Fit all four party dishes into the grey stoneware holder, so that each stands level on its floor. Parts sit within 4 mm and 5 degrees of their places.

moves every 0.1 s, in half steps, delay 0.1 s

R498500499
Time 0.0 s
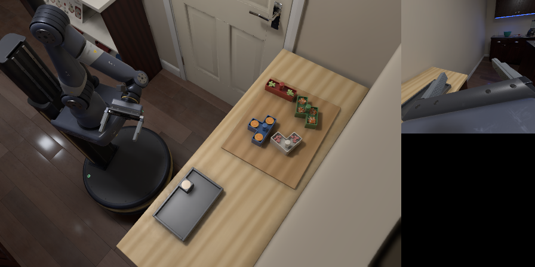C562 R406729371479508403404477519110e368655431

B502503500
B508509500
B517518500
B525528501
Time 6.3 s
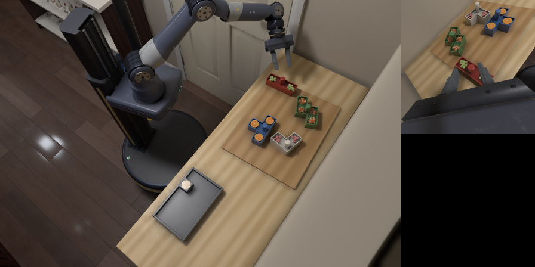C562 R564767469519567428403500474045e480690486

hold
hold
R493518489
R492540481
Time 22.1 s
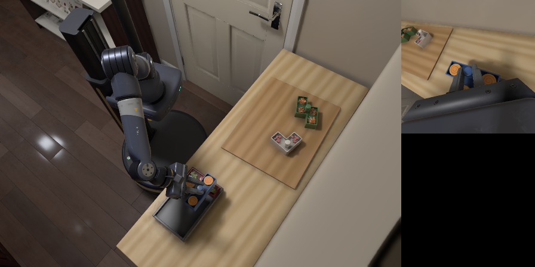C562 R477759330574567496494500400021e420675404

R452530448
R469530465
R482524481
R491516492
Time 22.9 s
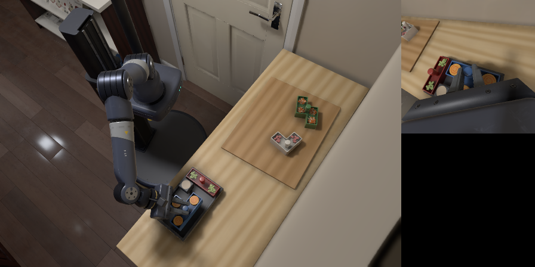C562 R465769317574567495493500400021e415685393

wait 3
R500496503
R501496506
hold
hold
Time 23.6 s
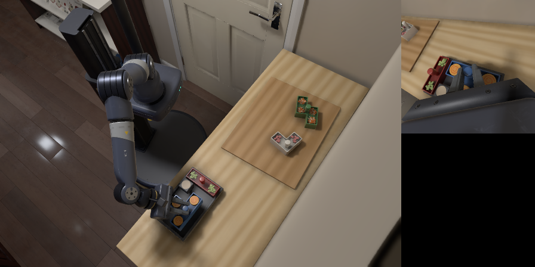C562 R465769317574567495493501400021e415685393

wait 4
R506502487
R510508475500500497500
R508516481
R502522494
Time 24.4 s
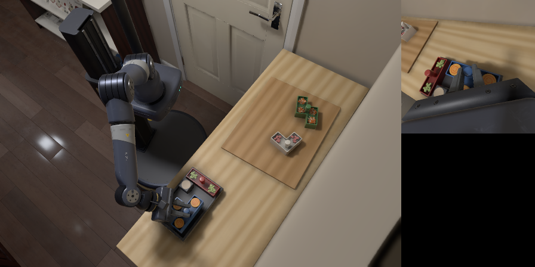C562 R466770313575566495493501400021e416689390

R500524500
R499524502
R500520500
R500514500
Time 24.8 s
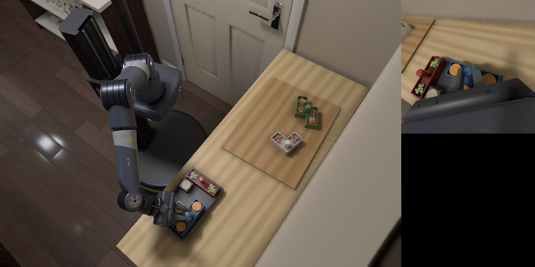C562 R466776313575566495493501400021e416692388

R500508500
R502504501
hold
R500500503
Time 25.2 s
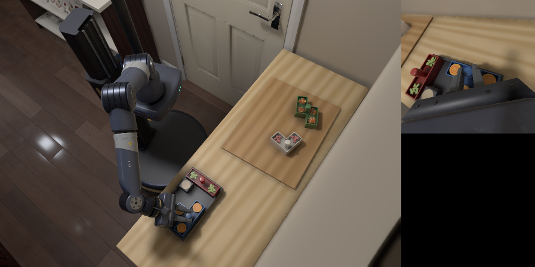C562 R467778313575566495493501400021e416693387

hold
hold
R500500503500500500519
hold
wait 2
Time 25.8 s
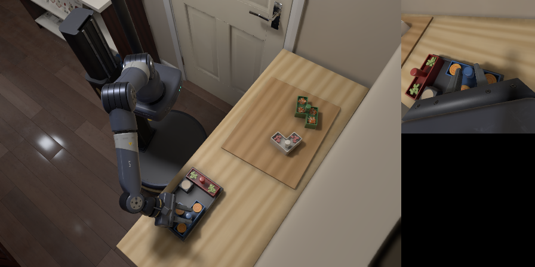C562 R467779313575566495493501400035e416693387

hold
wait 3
R499478502500500500506
R502456504
R516438515497496500500
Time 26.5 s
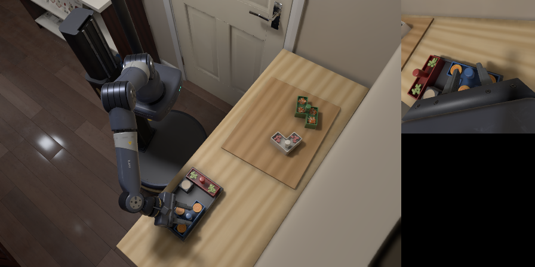C562 R467776313575566495493501400045e416692388

R536434529497492500500
R561452546502488501500
R579478561504484501500
R589490569504482501500
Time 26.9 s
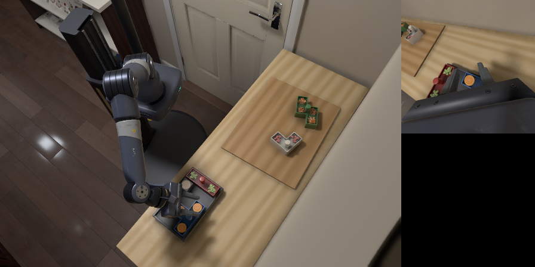C562 R477765320575566500500501400046e420685393

R589492569502482501500
R587494567502482501500
R587496567502482501500
R586496569500480500500
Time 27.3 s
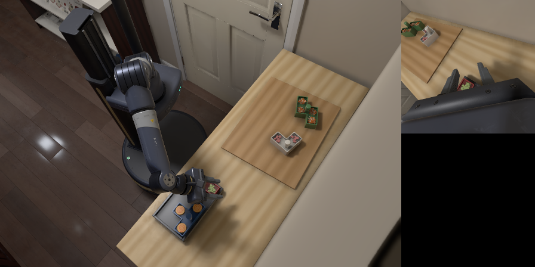C562 R496763335573567511513503401046e429682398

R586498569498480499500
R587498567498482499500
R587500567500482497500
R587502567500480497500
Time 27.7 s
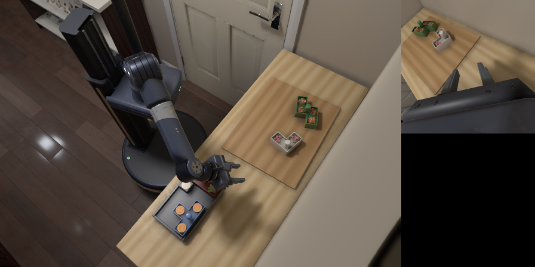C562 R515763349571567521527502404046e439682403

R585502566501480498500
R585502566500482500500
R585504566498482499500
R583506566498482496500
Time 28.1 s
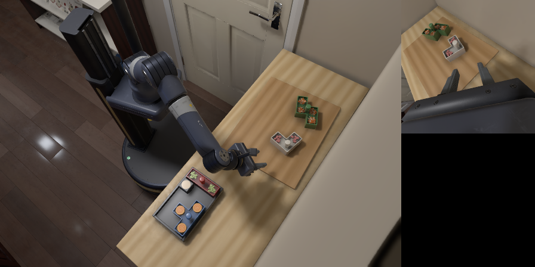C562 R535764364567567531541502409046e449684406

R578506563500484497500
R562506550500488497500
R547504538500490497500
R531502525
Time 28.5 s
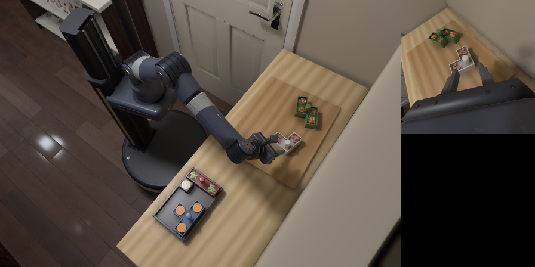C562 R550766376565566539551500414046e459689409

R520500516500496500500
R508500509
R503500505
hold
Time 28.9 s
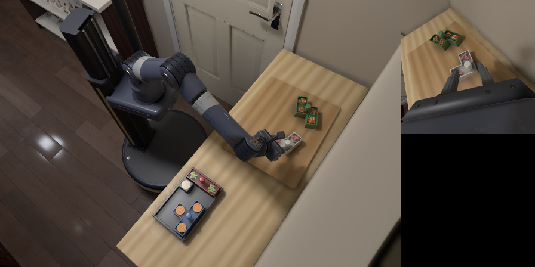C562 R555767379564566540553500415046e462691410

hold
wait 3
R496498499
hold
hold
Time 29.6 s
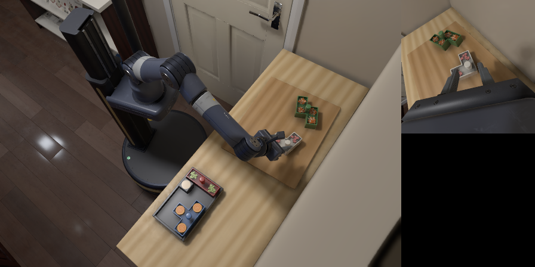C562 R555767379564566540553500415046e462691410

hold
R508514512
R521532522
R528544525
R528544523498498499492
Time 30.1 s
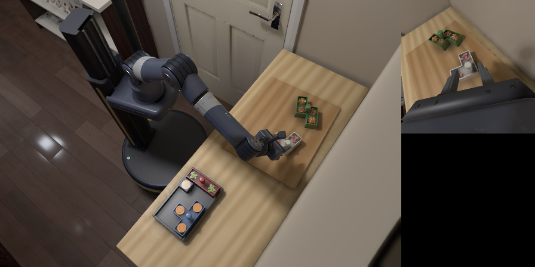C562 R557771381564566540553500415046e464693410

R522536518
R514522511501500498500
R505508507
hold
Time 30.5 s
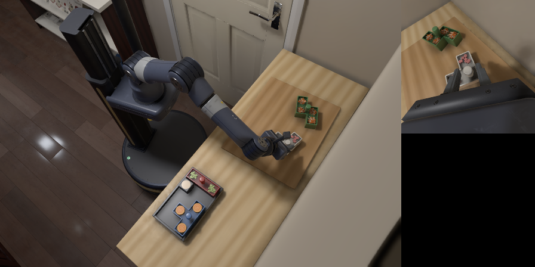C562 R562779385564565541554500416038e469698410

hold
R499498502500500500462
hold
hold
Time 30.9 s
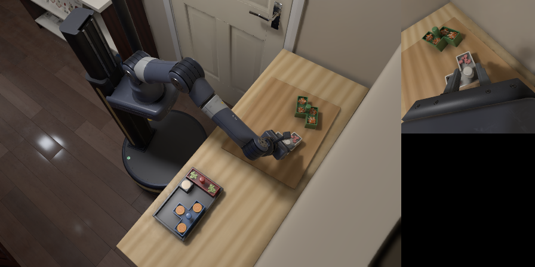C562 R562779386564565541554500416034e469698410

hold
hold
hold
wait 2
R497478500
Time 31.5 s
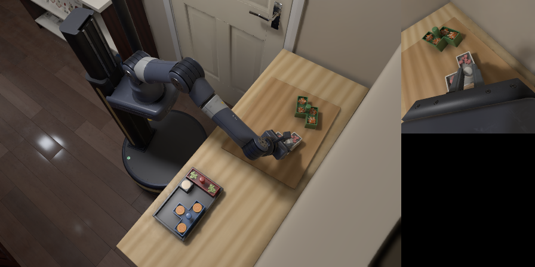C562 R562779386564565541554500416021e469698410

R494456498500502500500
R473438486498508499500
R447438473498516499500
R424454460501524498500
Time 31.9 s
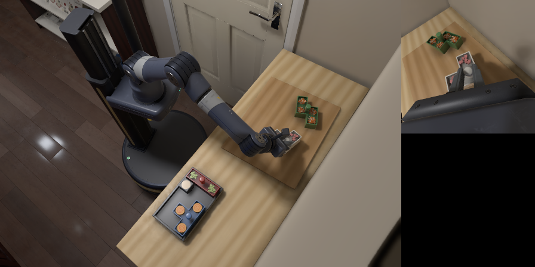C562 R559770383565566538550499414021e466693412

R411474451502528501500
R403484448502530501500
R400484448500532500500
R400484448500532500500
